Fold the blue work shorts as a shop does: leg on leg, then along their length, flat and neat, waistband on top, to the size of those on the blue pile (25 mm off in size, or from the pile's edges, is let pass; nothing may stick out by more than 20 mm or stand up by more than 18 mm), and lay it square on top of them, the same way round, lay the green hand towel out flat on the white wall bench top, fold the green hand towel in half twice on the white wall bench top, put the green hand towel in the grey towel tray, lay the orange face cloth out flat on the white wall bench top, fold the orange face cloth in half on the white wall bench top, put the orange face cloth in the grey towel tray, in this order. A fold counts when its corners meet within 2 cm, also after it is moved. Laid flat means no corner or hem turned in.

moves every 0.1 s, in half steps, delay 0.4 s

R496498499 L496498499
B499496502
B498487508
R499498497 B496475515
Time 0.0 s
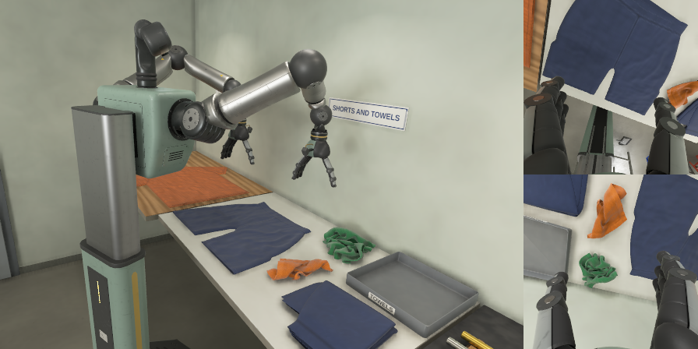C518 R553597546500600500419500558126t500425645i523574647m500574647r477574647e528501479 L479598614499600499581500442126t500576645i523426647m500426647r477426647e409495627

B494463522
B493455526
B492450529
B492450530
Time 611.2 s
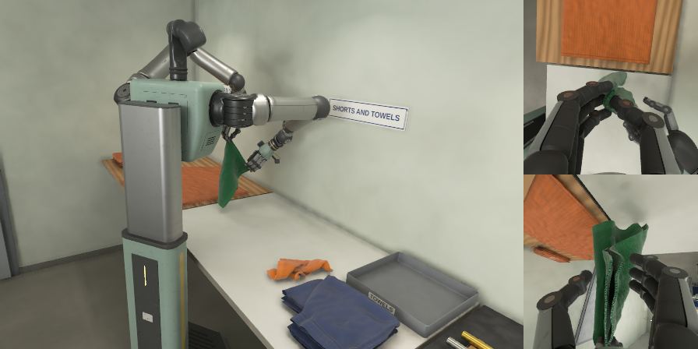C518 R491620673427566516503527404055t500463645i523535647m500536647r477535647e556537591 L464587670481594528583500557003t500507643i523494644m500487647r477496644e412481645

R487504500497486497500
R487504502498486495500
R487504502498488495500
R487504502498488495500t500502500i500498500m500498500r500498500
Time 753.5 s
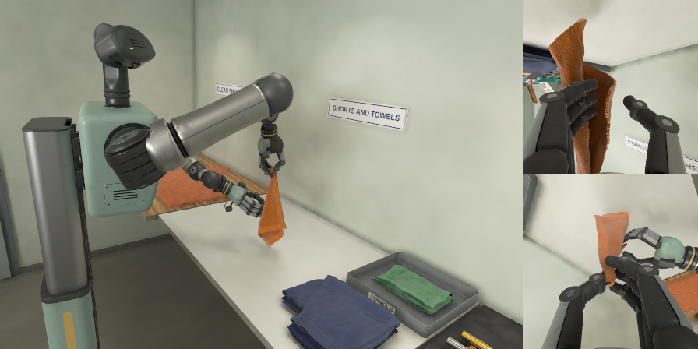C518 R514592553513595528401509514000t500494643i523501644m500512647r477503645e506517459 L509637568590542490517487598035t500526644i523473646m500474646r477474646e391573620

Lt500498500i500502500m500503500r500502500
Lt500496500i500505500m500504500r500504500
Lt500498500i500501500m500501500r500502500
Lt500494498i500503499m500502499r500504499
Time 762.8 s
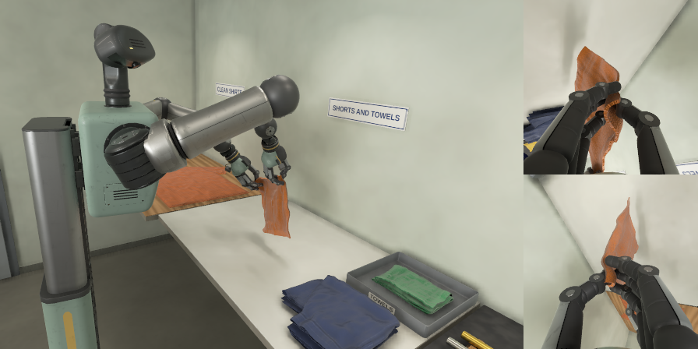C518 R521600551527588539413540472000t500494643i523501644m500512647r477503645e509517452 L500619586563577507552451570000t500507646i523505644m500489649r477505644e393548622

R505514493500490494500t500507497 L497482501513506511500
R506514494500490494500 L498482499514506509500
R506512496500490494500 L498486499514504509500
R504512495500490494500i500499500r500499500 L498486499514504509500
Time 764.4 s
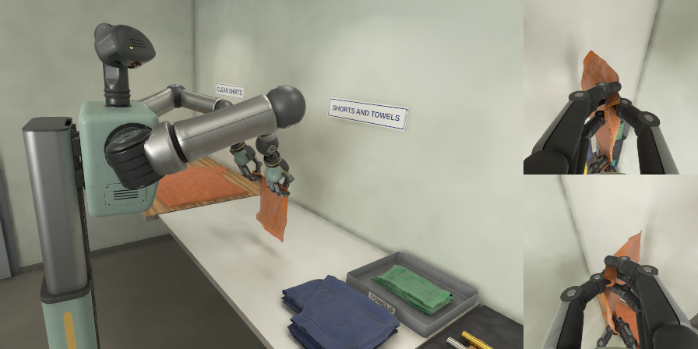C518 R525610550531583546429553454000t500495644i523500645m500512648r477502645e512523447 L499610589546585525571448547000t500507646i523505644m500489649r477504645e410534616

hold
hold
hold
hold
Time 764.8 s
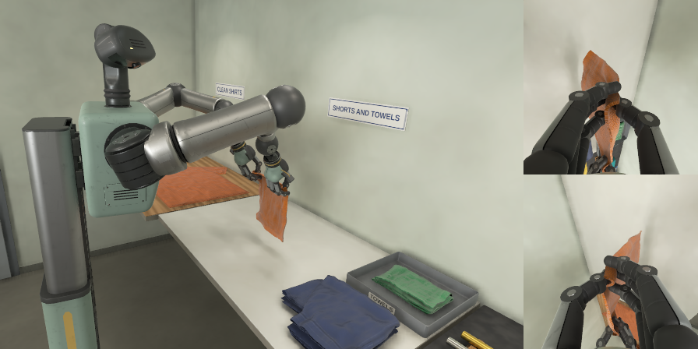C518 R525610549531583546429553454000t500495644i523500644m500512648r477502645e512523447 L499610589546585525571448547000t500507646i523505644m500489649r477504645e410532615

hold
R499502497e499498504 L497500497
R499504497 L497504497
R497508497 L499508497501500498500
R497514497503500499500 L499512497
R495522496 L497518497501500496500
R494526494501498496500 L496524494
R492530493501498496500 L496528494503502497500
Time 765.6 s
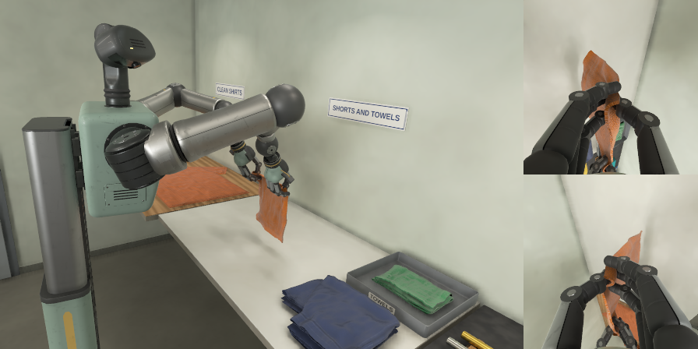C518 R525610550531583546429553454000t500495644i523500644m500512648r477502645e512522448 L499611589546585525571448547000t500507646i523505644m500489649r477504645e411533615

R491530495503500497500 L496528494503502497500
R491528495503500497500 L494530494501500496500
R488530491503500497500 L494530494502500494500
R486528491504500495500 L490526492504500495500
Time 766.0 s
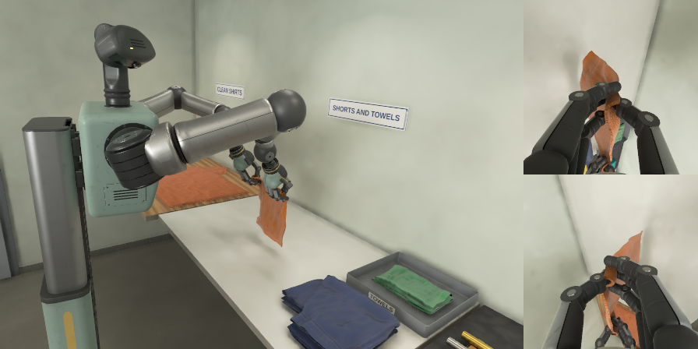C518 R524616549533582547430554454000t500495644i523500644m500512648r477502645e513525448 L499616588548584526570446546000t500507646i523505644m500489649r477504645e411535616

R485528488504500495500 L489526490504500495500
R483524488504500495500 L488524487504500495500
R482526485504500495500e502514505 L483526488504500495500
R481526487502500494500 L481524487502500494500
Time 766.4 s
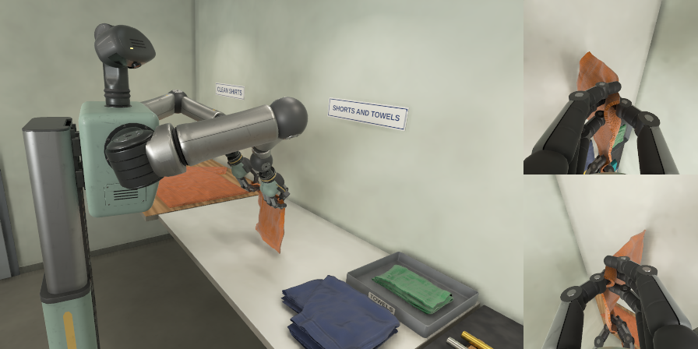C518 R522623548535580549431557455000t500495644i523500644m500512648r477502645e514529448 L498623588551582527569443545000t500507646i523505644m500489649r477504645e411540617

R479526486501498496500 L481524487502500494500
R479526486503498497500 L481526487e504512499
R480526484 L482526485503500499500
R479528482 L483526483
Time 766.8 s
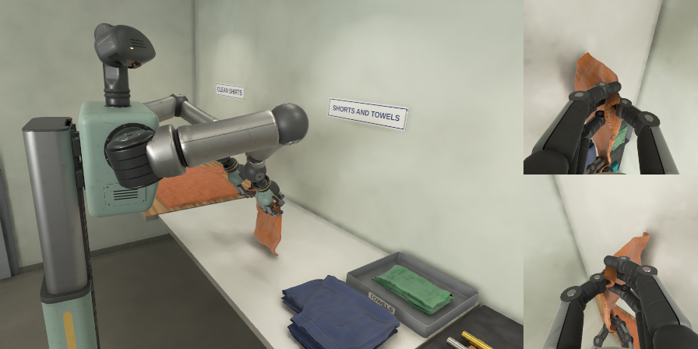C518 R518630546538577551434561457000t500495644i523500644m500512648r477502645e515533449 L495629585554579529566439543000t500507646i523505644m500489649r477504645e411544617

R479526482 L480528484
R478524484 L479526486
R478522486 L479522486
R481518489 L483518488
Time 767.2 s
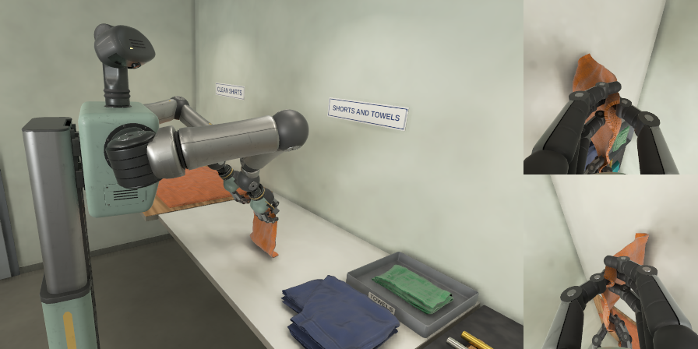C518 R514636543539576552435563457000t500495644i523500644m500512648r477502645e516538449 L491636583555578530565437542000t500507646i523505644m500489649r477504645e412547617

R487514489 L487514489
R491510490 L490508492
R494504494 L494504494
R497500497
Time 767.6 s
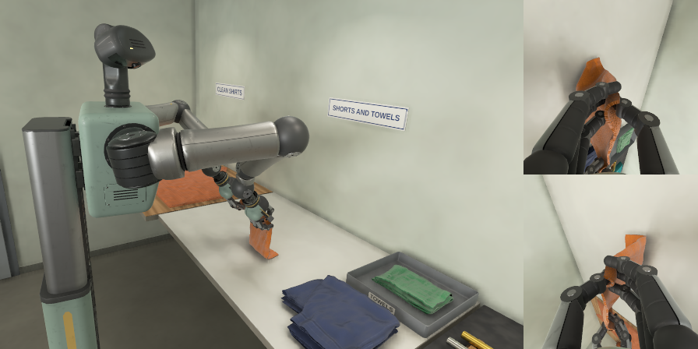C518 R510641541539576552435563457000t500495644i523500644m500512648r477502645e516541450 L487640581555578530565437542000t500507646i523505644m500489649r477504645e413550617

hold
hold
hold
hold
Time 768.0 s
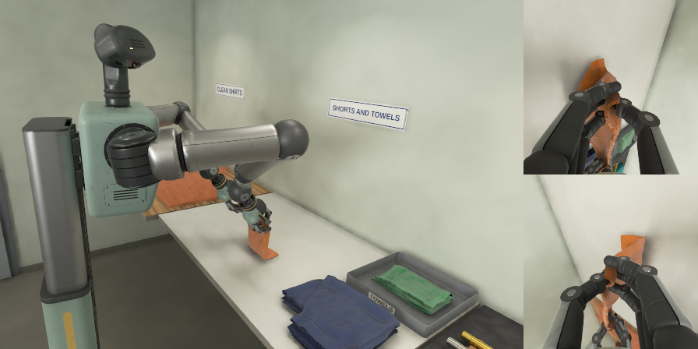C518 R509643540539576552435563457000t500495644i523500644m500512648r477502645e516543450 L486643580555578530565437542000t500507646i523505644m500489649r477504645e413552617

L501498498
R501498496 L503498499 B499500500
R503498497 L503498497 B498500501
R505498498 L505496498 B497501501
R508498496500502500500 L509496499 B496501501
R511498498 L511498498 B495501502
R513498498e500494500 L513498498500502500500 B494501502
R514498497 L515498499 B493501502
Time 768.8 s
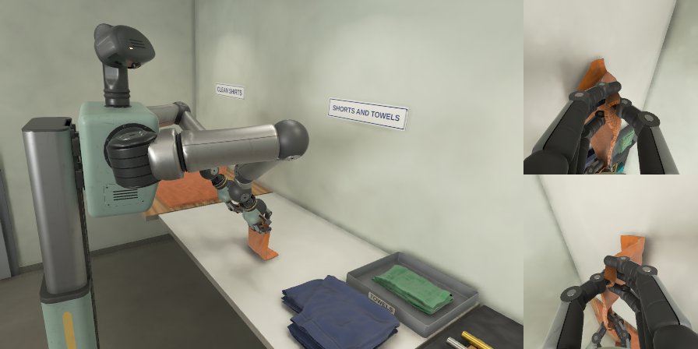C518 R509643540539576552435563457000t500495644i523500644m500512648r477502645e516543450 L486643580555578530565437542000t500507646i523505644m500489649r477504645e413552617

R515498499 L517498500 B492501503
R518498498500502500500 L520498499 B491501503
R520498497 L522498497500502500500 B490501503
R522498497501502498500 L524498498 B489502503
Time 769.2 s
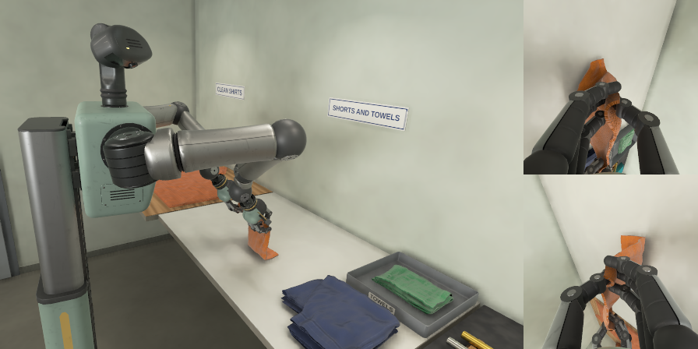C518 R509643540539576552435562457000t500495644i523500644m500512648r477502645e514542449 L486643580555578530565437542000t500507646i523505644m500489649r477504645e411552616

R524498498 L526496499501502498500 B489502504
R524498498500502500500 L526496499e519496494 B488502504
R529498498 L530498500500502500500 B487502505
R531498496500502500500 L532498499 B486502505
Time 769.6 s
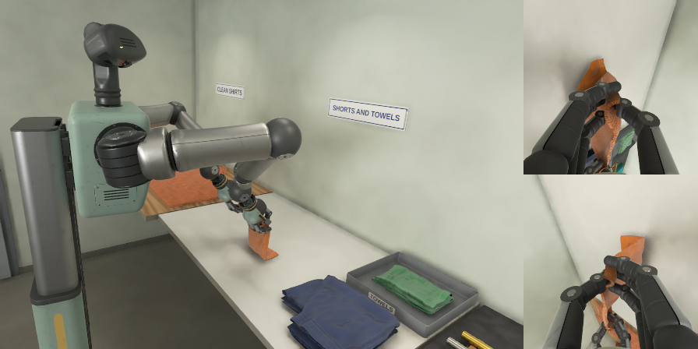C518 R509643539539576552435562457000t500495644i523500644m500512648r477502645e511542447 L486643580555578530565437542000t500507646i523505644m500489649r477504645e408552614

R529498498 L532496501500502500500 B486502505
R530498498500502500500 L534496500 B485502504
R532498499 L534498500500502500500 B485502504
R535498498500502500500 L536498500 B485502505
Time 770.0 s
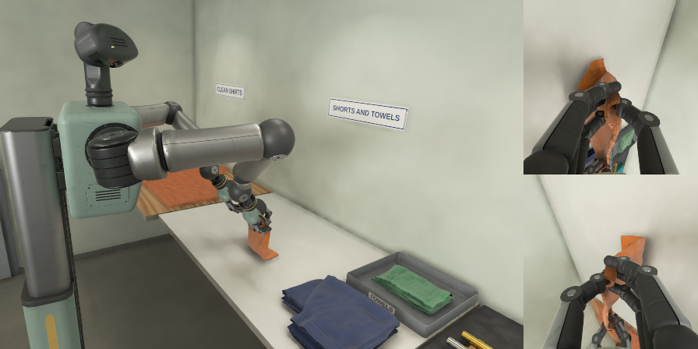C518 R509643540539576552435563457000t500495644i523500644m500512648r477502645e506542445 L486643580555578530565437542000t500507646i523505644m500489649r477504645e405551611

R535498498500504500500 L539498499501502498500 B484503506
R535498498e500498500 L540498502501504498500 B484503506
R534498500 L538496501 B484502506
R534496500501502498500 L538496501500502500500 B483502505
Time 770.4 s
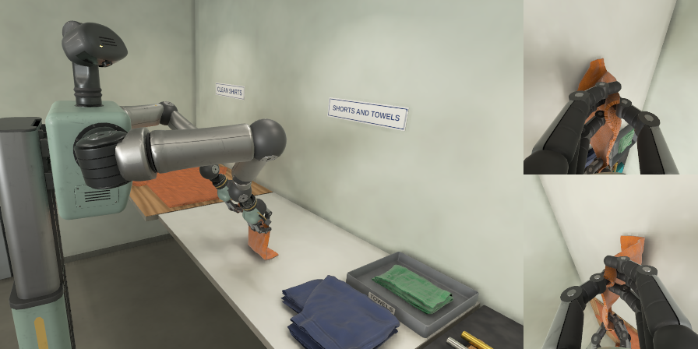C518 R509643539539576552435563457000t500495644i523500644m500512648r477502645e500542443 L486643580555578530565437543000t500507646i523505644m500489649r477504645e400552607

R536498496500504500500 L539498499500502500500 B483503505
R537498497 L539496499 B483503505
R537498498500502500500 L538496501500502500500e530496483 B484502506
R537498498 L540498502500504500500 B483502506
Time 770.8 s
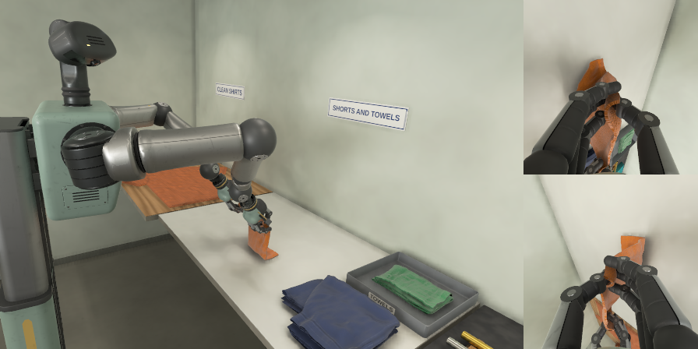C518 R509643540539576552435563457000t500495644i523500644m500512648r477502645e493542442 L486643580555578530565437542000t500507646i523505644m500489649r477504645e395552602

R537498498500502500500 L540498502 B483503506
R535498498 L536498500 B484503505
R534498500501504498500 L536498500501502498500 B484502505
R534498500 L536498500 B484502505
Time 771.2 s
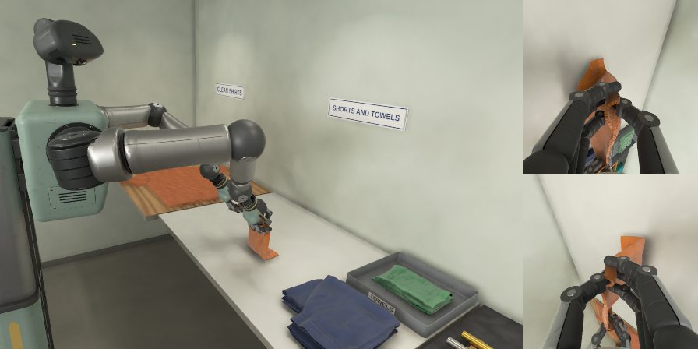C518 R509643540539576552435562457000t500495644i523500644m500512648r477502645e489543440 L486643580555578530565437543000t500507646i523505644m500489649r477504645e392552599

R533498497 L536498500500502500500 B484502506
R531496496500502500500 L534496500500502500500 B485502505
R529498498 L533496501500502500500 B486502505
R528498499500502500500e498506510 L532498501500502500500 B487503504
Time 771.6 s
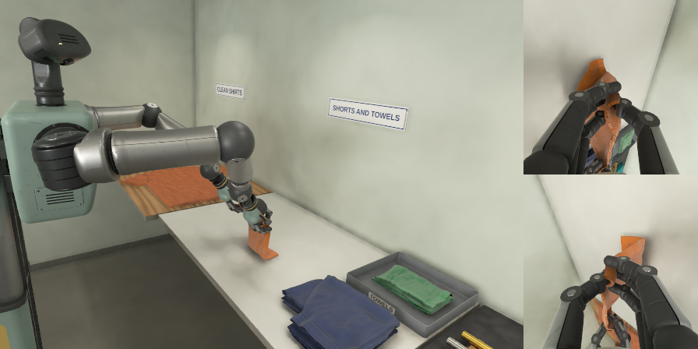C518 R509643540539576552435563457000t500495644i523500644m500512648r477502645e483544439 L487643580555578530565437542000t500507646i523505644m500489649r477504645e388552593

R530498500e497500509 L531498503 B487502504
R528498499500502500500 L530498500501502498500 B487502504
R524496498 L526496499501502498500 B488502505
R522498497500502500500 L524496498 B488502504
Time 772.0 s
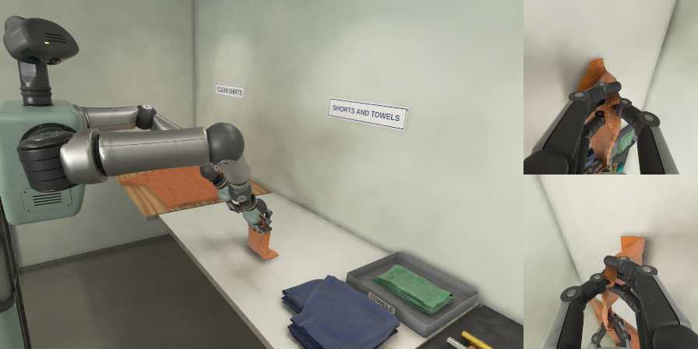C518 R509643539539576552435563457000t500495644i523500644m500512648r477502645e477545439 L487643579555578530565437543000t500507646i523505644m500489649r477504645e385553587

R520498499 L523496502500502500500 B489501503
R520498499500502500500 L521498501 B490501503
R520496499 L517498500 B492501503
R515498499 L517498500 B493501503
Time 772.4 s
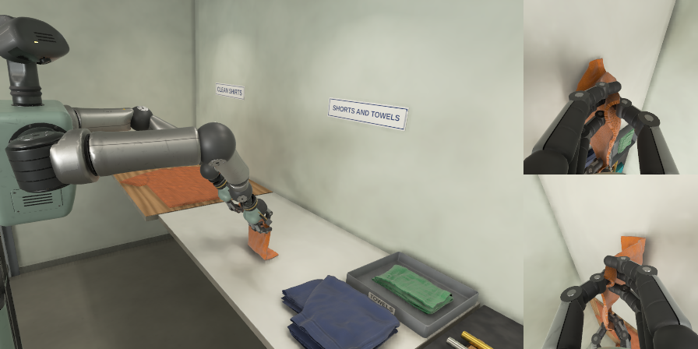C518 R509643540539576552435562457000t500495644i523500644m500512648r477502645e471545439 L487643580555578530565437543000t500507646i523505644m500489649r477504645e382554583

R513498498 L515498501500502500500 B493501502
R511498498 L511498500 B494501502
R507498498501502498500 L509498499 B495501502
R507498498 L507498498 B496501501
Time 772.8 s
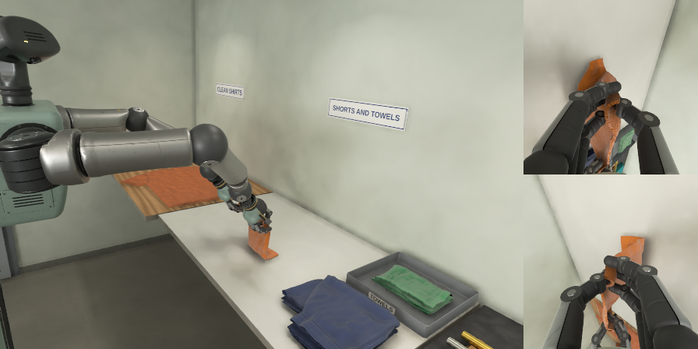C518 R509643539539576552435562457000t500495644i523500644m500512648r477502645e467546439 L487642580555578530565437543000t500507646i523505644m500489649r477504645e380555578

R504498499 L504498499 B497501501
R503498499 L502498501
L500498500 B499500500
hold
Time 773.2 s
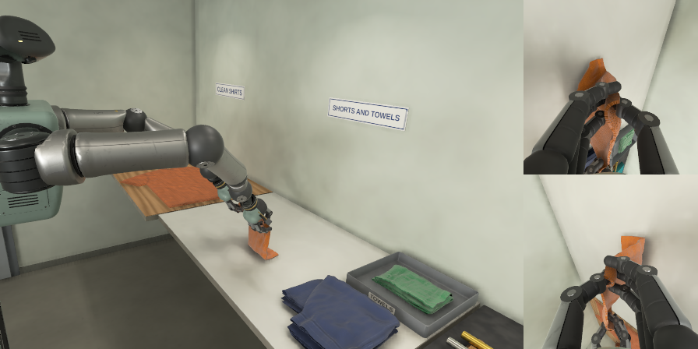C518 R509643540539576552435563457000t500495644i523500644m500512648r477502645e465546439 L487643580555578530565437542000t500507646i523505644m500489649r477504645e379556575

hold
hold
hold
hold
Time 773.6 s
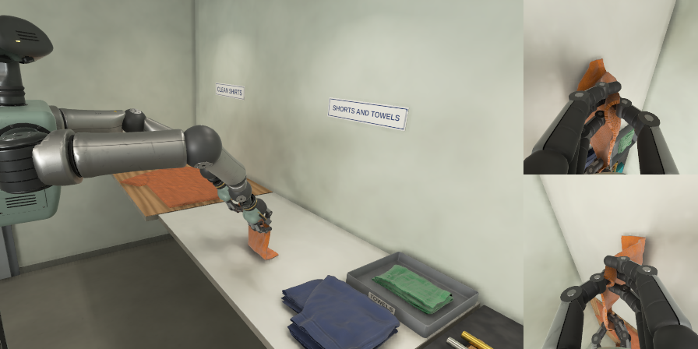C518 R509643540539576552435563457000t500495644i523500644m500512648r477502645e464547439 L487643580555578530565437543000t500507646i523505644m500489649r477504645e379556574

R493498495 L493496495
R489498494e503514492 L490492492
R483498489e504512489 L483486488
R476498483e505508485 L476484485
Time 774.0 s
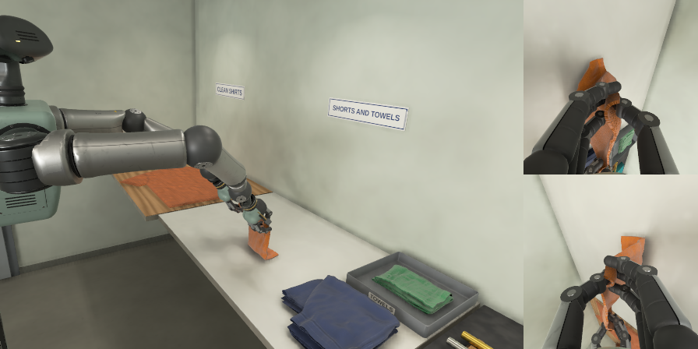C518 R509643539539576552435563457000t500495644i523500644m500512648r477502645e464547439 L487643579555578530565437543000t500507646i523505644m500489649r477504645e379556574

R474494484e504504482 L473482482
R472498483 L471482481
R472498483 L473480482
R474498484 L473482482
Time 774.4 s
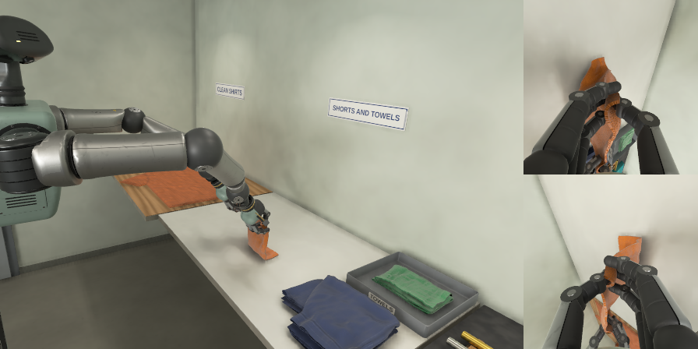C518 R507643538539576552435563457000t500495644i523500644m500512648r477502645e465548437 L484641578555578530565437542000t500507646i523505644m500489649r477504645e377555575

R475498482 L473482482
R474498484 L475484482
R481498487 L481486487
R488498491 L488490493
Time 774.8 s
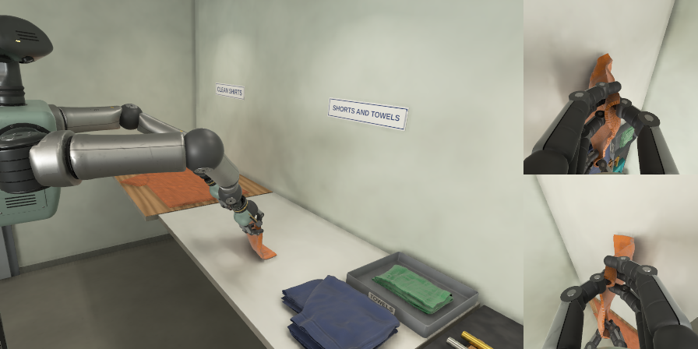C518 R501642534540576552435563458000t500495644i523500644m500512648r477502645e466547433 L479637574555578530565437542000t500507646i523505644m500489649r477504645e374552579

L493494495
L496498499
hold
hold
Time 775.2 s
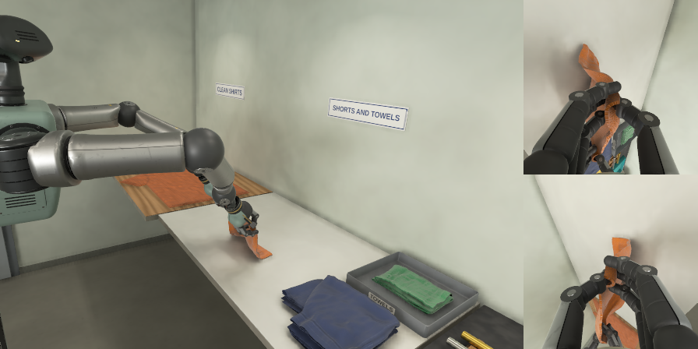C518 R497642532540576552435563458000t500495644i523500644m500512648r477502645e467546430 L474634570555578530565437542000t500507646i523505644m500489649r477503645e371550581

hold
hold
hold
R496500499 L496500499
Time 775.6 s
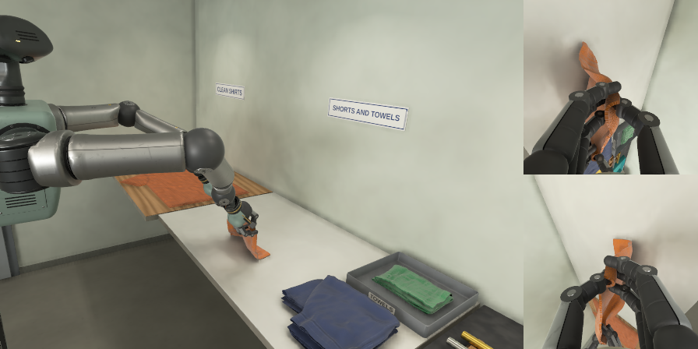C518 R496642532539576552435563458000t500495644i523500644m500512648r477502645e467546429 L474634570555578530565437542000t500507646i523505644m500489649r477503645e371550581

R494502498 L496502499
R493504495 L494506500
R491506495 L492510499
R488510493 L488514498
R485512495 L486516497
R483516494 L484522498
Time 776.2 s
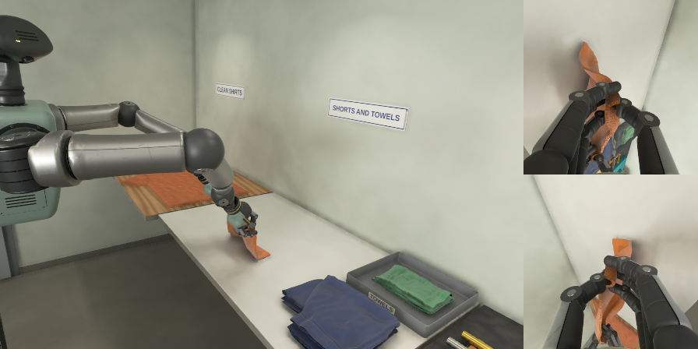C518 R496643531539576552435563458000t500495644i523500644m500512648r477502645e467547429 L473635570555578530565437542000t500507646i523505644m500489649r477503645e371550581

R481518493 L482526498
R480520491 L480528497
R478522490 L481528495501498498500
R477524492 L479530494
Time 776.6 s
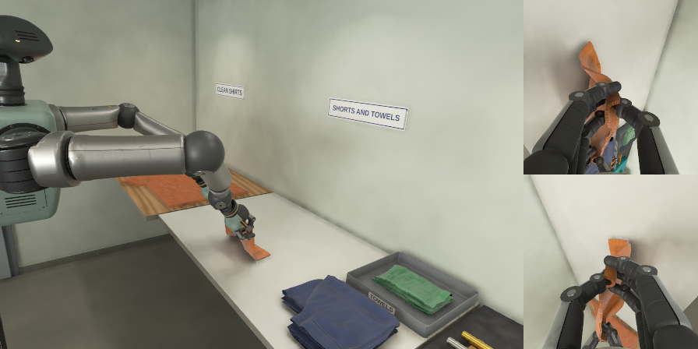C518 R493646530540576552435563458000t500495644i523500644m500512648r477502645e467548429 L471639570555578530565437542000t500507646i523505644m500489649r477503645e370552582

R477524492e501530496 L477532494
R477524492e502532494 L477530494
R479522493e500524500 L477530494e497512501
R479522493 L477530494e497512501
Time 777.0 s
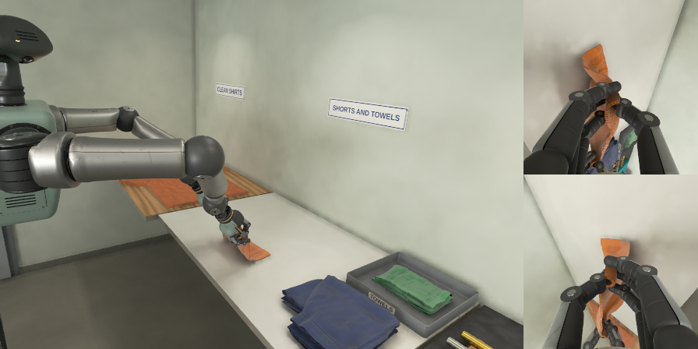C518 R489651529540576552435563458000t500495644i523500644m500512648r477502645e467551429 L468645569555577531565437543000t500507646i523505644m500489649r477503645e369555583

R479522493 L477526492
R477526492 L476530491
R479522494 L477528492
R479524493 L476530491
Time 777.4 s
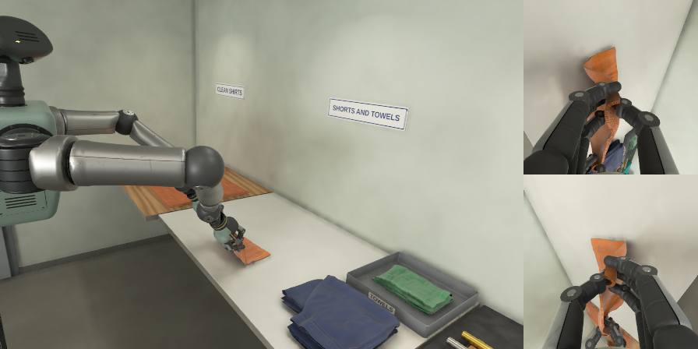C518 R485656528540576552435563458000t500495644i523500644m500512648r477502645e467556428 L463653568555577531565437543000t500507646i523505644m500489649r477503645e367559583

R480524491 L476528489
R480524491500498500500 L478526490
R480524491 L476528489
R478524490 L476528489
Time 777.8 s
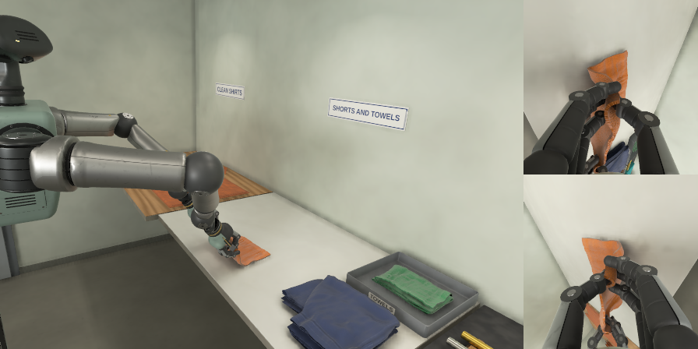C518 R480663526540576552435563458000t500495644i523500644m500512648r477502645e467561429 L457660566555577531565437543000t500507646i523505644m500489649r477503645e365563584

R477522492e496526499 L476528489
R480522491e496532492 L478526490
R483520489e496530492 L479524488
R484518490 L481520489
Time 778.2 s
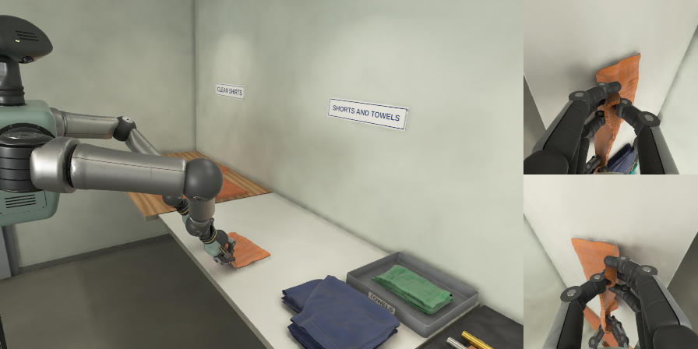C518 R476668524539576552435563457000t500495644i523500644m500512648r477502645e466563429 L453666564555577531565437543000t500507646i523505644m500489649r477504645e364566585

R486514493t500508496 L484516492
R488512493 L488514493
R491508495 L489510494
R495504496 L493506495
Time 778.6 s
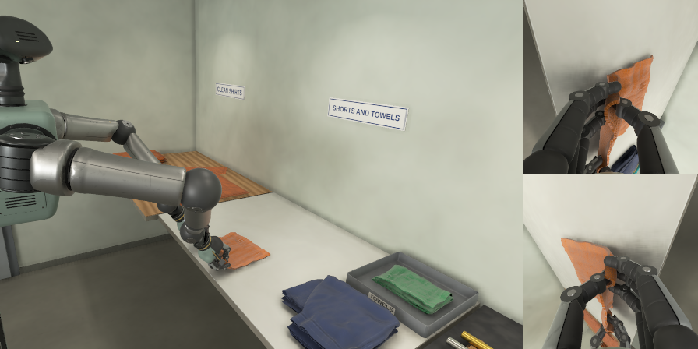C518 R472673523539576552435563457000t500495644i523500644m500512648r477502645e466569427 L449672562555577531565437543000t500507646i523505644m500489649r477504645e363569585

R495502496 L495502496
hold
R498500499
hold
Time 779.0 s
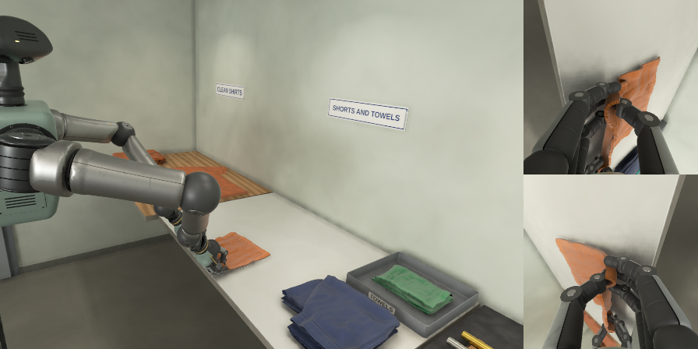C518 R470675522539576552435563457000t500495644i523500644m500512648r477502645e465571427 L447675561555577531565437543000t500507646i523505644m500489649r477504645e363571584

hold
hold
hold
L498498499
R498496499 L497498501
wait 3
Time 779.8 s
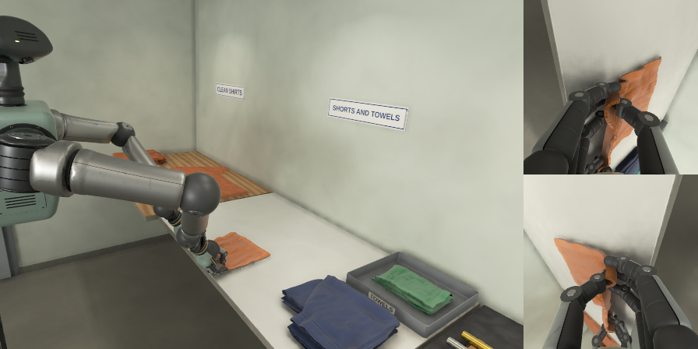C518 R470676521539576552435563457000t500495644i523500644m500512648r477502645e465571427 L446675561555577531565437543000t500507646i523505644m500489649r477504645e363571584

R497500501 L496498501
R495500502 L491500501
R490498505 L485500501
R485498507 L480500503
R484500509 L479500505
R483500511 L476500506
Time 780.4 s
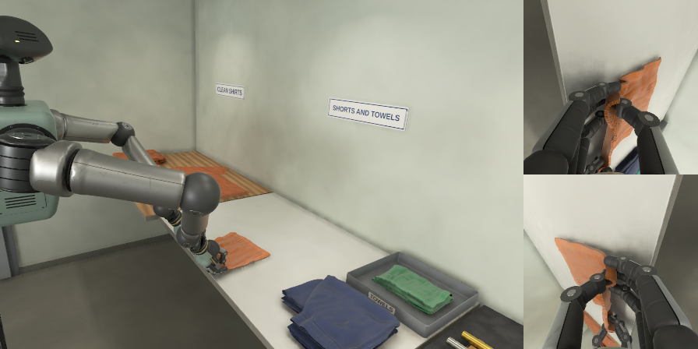C518 R470676522539576552435563457000t500495644i523500644m500512648r477502645e465571427 L446675561555577531565437543000t500507646i523505644m500489649r477504645e362571585

R484498509 L477498504499502502500
R484498509 L479498505
R484500509 L479500505
R485500507 L480500503e495494502
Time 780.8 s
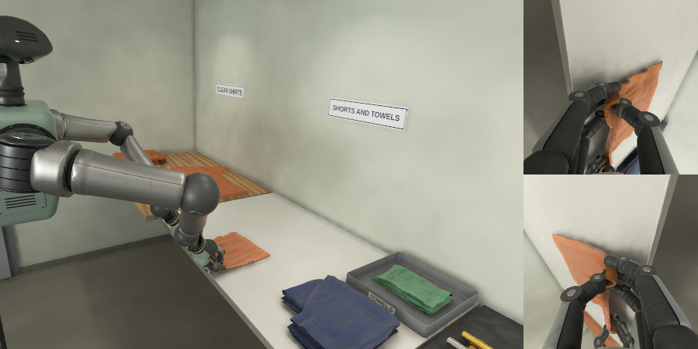C518 R467676524539576552435563457000t500495644i523500644m500512648r477502645e465573430 L442676562555577531565437543000t500507646i523505644m500489649r477504645e359571587

R490498505 L484498503
R495498502 L491498501
R496500501 L494500500
hold
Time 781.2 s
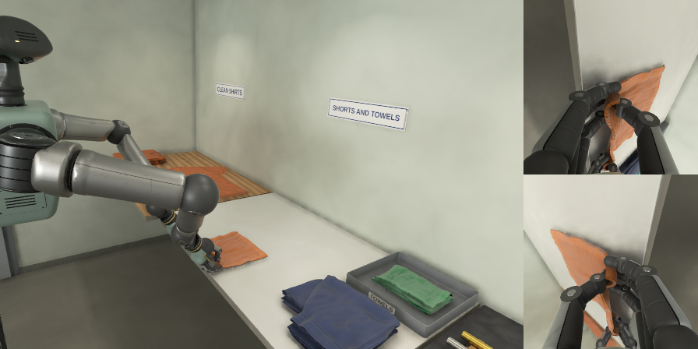C518 R464676526539576552435563457000t500495644i523500644m500512648r477502645e464574432 L437676563555578530565437542000t500507646i523505644m500489649r477504645e356569589

hold
hold
hold
R497498497t500507497i500501500m500490497r500501500 L497498497t500489495i500498501m500511496r500499500
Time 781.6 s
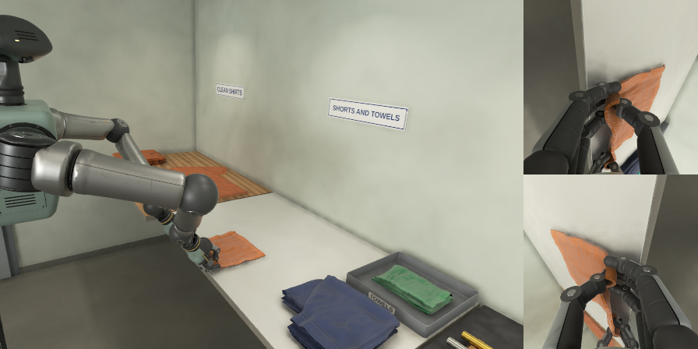C518 R463676527539576552435563457000t500495644i523500644m500512648r477502645e463574433 L436676564555578530565437542000t500507646i523505644m500489649r477504645e356569589

Rt500503499i500503501m500492498r500502501 Lt500493496i500496501m500510496r500497500
R495498496t500495501i500510502m500498499r500508502 L495498496t500500498i500489502m500505497r500490501
R493496495t500496501i500507502m500496499r500505502 L495496496t500499499i500492502m500507498r500493502
R495494496t500493500i500508501m500499498r500507501 L497494497t500502499i500491502m500505498r500491502
R497492497t500496500i500502501m500497498r500502500 L499492497t500501499i500496501m500506498r500496501
R495494496t500493500i500505500m500501498r500504500 L495494496t500504499i500494500m500502497r500494500
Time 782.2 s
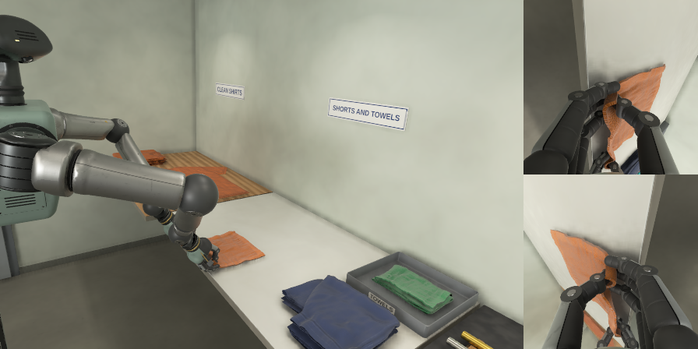C518 R462676527539576552435563457000t500494644i523501645m500512648r477503645e463574433 L435676564555578530565437542001t500507646i523503645m500489649r477502645e356569589

R493494495t500498500i500502500m500501499r500502500 L494494494t500501499i500498500m500504497r500498500
R491494495t500496500i500505500m500505500r500505500 L494494494t500504499i500495500m500500497r500496500
R491494495t500499500i500502500m500503501r500503500 L493494495i500497500
R492494493t500496500i500505500m500505501r500505500 L491494495t500506499i500494500m500496499r500494500
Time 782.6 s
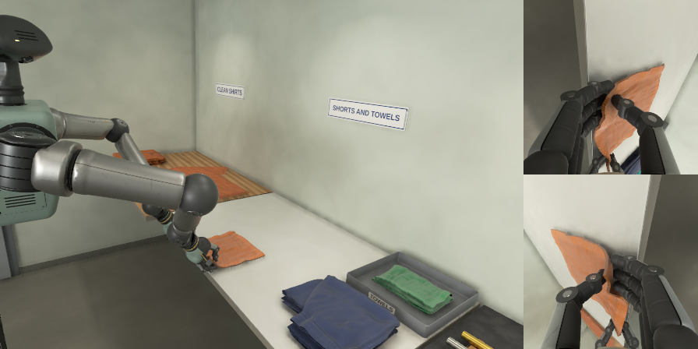C518 R461675526539576552435563457004t500488645i523509647m500510647r477509646e464574432 L435675563555578530565437542002t500510645i523494647m500490648r477493647e355568589

R492494493t500498500i500502500m500502500r500502500 L492494493t500503500i500497500m500496501r500497500
R491494495t500495500i500505500m500505500r500505500 L492494493t500504501i500495500m500493502r500495500
R489494494t500499500i500502500m500501500r500501500 L491496495
R489494494t500496500i500504500m500504500r500504500 L491496495t500505501i500494500m500493501r500494500
